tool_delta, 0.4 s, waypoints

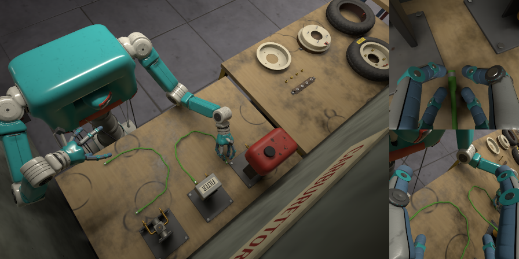R -287 856 328, 48 56 67, 78 8 -62, 126, tips 0 -73 123, 72 0 123, 0 72 123, -72 0 123. L 261 1122 379, 19 68 -71, -55 -53 -65, 32, tips 0 23 123, 23 0 123, 0 -23 123, -23 0 123. Base. Camera 1164, 9 90 42, 100 -9 0

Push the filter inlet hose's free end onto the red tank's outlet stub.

R500500500 L497493508504503495501t500500500i500500500m500499500r499500500
